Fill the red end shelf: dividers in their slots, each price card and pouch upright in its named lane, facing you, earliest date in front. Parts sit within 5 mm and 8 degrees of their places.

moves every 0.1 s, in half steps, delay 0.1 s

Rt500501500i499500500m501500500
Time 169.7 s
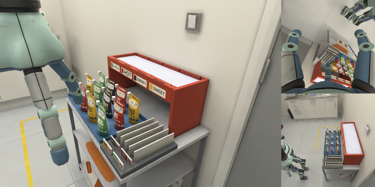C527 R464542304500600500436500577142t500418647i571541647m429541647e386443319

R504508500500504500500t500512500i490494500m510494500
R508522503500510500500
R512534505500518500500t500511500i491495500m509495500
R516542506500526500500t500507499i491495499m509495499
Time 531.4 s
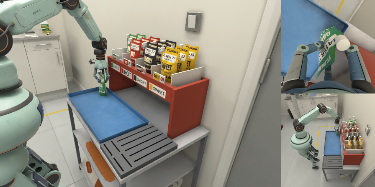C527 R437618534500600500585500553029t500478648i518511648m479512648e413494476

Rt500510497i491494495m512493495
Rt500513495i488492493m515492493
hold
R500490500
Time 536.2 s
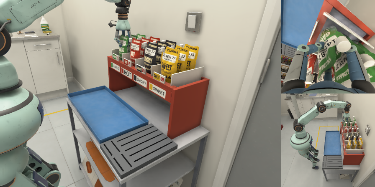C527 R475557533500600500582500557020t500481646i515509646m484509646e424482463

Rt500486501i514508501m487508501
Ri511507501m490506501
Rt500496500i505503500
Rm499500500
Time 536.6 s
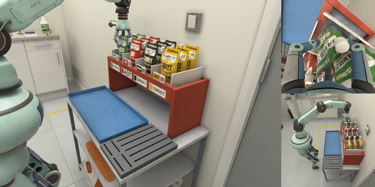C527 R475557533500600500582500557051t500466647i529517647m471517647e424482463

hold
hold
hold
hold
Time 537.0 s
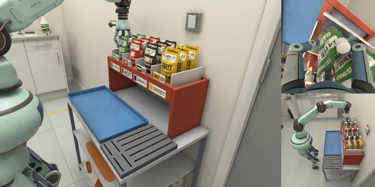C527 R475557533500600500582500557052t500466647i529517646m471517647e424482463

hold
R500484500
R500468500
R500456500
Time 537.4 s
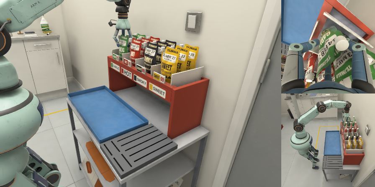C527 R475555533500600500582500557052t500466647i529517646m471517647e424482463

R500454498
R500452500
R498450500
R496448498
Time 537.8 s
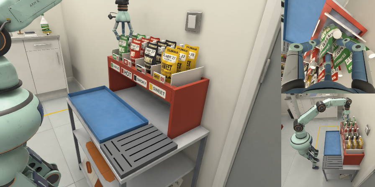C527 R475544533500600500582500557052t500466647i529517646m471517647e424480462

R493446493
R474452481
R451458467
R430470453
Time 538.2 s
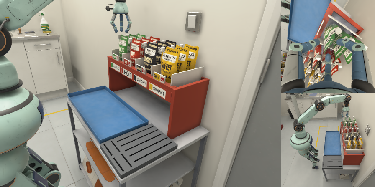C527 R471533530500600500582500557052t500466647i529517646m471517647e421475460

R421484446
R419496444
R415504441
R417508442
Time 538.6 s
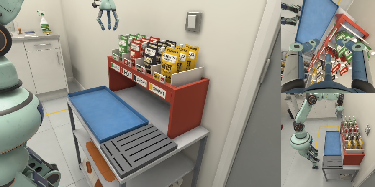C527 R453530518501600500582499557052t500466647i529517646m471517647e409454446

R419508444
R421508446
R430508453
R447506465
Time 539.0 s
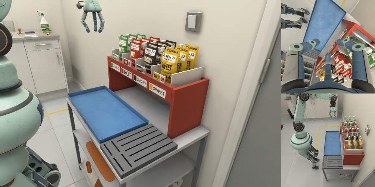C527 R436532506501600500582499557052t500466647i529517646m471517647e398443433

R466504477
R483504488
hold
hold
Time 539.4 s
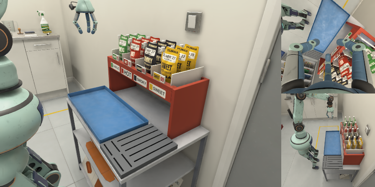C527 R429533501500600500582500557052t500466647i529517646m471517647e394440427

hold
hold
hold
hold
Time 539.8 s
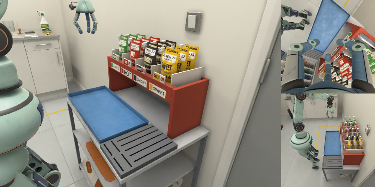C527 R429533501500600500582500557052t500466647i529517646m471517647e394440427

hold
hold
hold
hold
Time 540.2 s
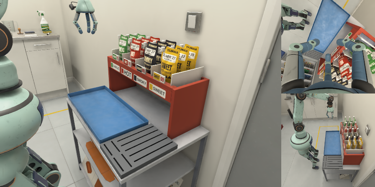C527 R429533501500600500582500557052t500466647i529517646m471517647e394440427

done
